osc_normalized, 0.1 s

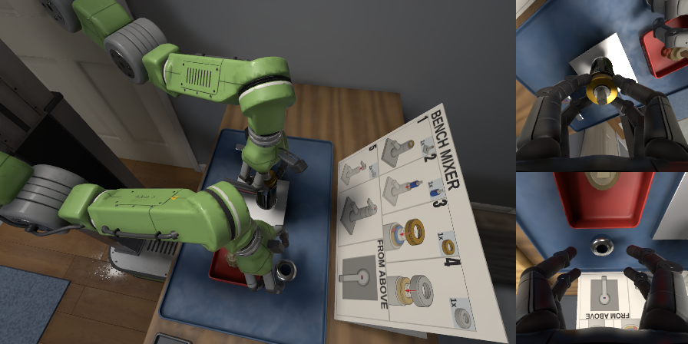R 602 -194 909, 34 0 -94, -1 100 0, 69, tips 18 -43 147, 18 42 147, -18 42 146, -18 -42 146. L 556 -22 969, 0 0 -100, -53 -85 0, 27, tips 18 21 146, 18 -22 146, -18 -21 146, -18 21 146. Base. Camera 607 -306 1463, -13 51 -85, 98 18 -4

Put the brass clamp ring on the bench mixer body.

[0.000, 0.000, 0.000, 0.000, 0.000, 0.000, -0.10, 0.000, 0.000, 0.000, 0.000, 0.000, 0.000, 0.000, 0.000, 0.000, 0.000, 0.000, 0.000, 0.000, 0.000, 0.000, 0.000, 0.000, 0.000, 0.56, -0.001, 0.033, 0.007, -0.006, -0.046, 0.008, -0.006, -0.045, 0.007, -0.006, 0.045, 0.007, 0.000, 0.000, 0.000]
